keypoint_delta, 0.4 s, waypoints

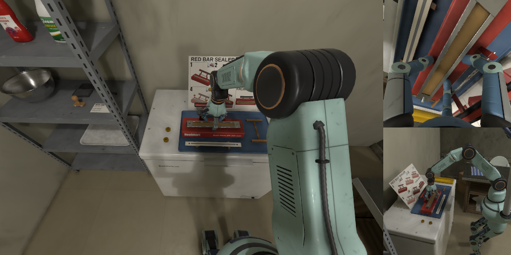R 111 586 492, 0 100 1, 2 -1 100, 65, tips 0 -39 147, 36 20 147, -35 20 146. Base. Head 0 52. Camera 665, 0 79 62, 100 0 0

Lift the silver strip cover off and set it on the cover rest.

R500500500501499523500500476t500511499i494497500m504497500 B500500500
